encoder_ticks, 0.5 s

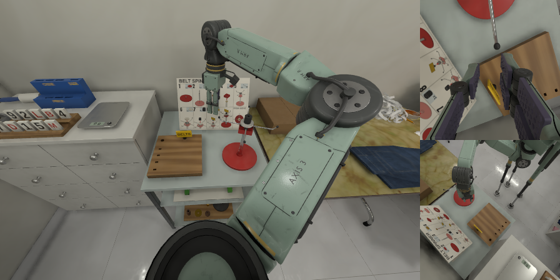R joints 54 117 -82 87 -63 99 154, 743 -49 264, -1 0 -100, -89 46 1, 26. Torso joints 574. Base. Head -3 45. Camera 237 -4 586, 70 -4 -71, -5 -100 0
2658,3380,1111,3033,1332,3172,3805,26,574,0,0,2048,2015,2564

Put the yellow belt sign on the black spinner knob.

2454,3306,1044,2965,1253,3129,3683,26,574,0,0,2048,2016,2565
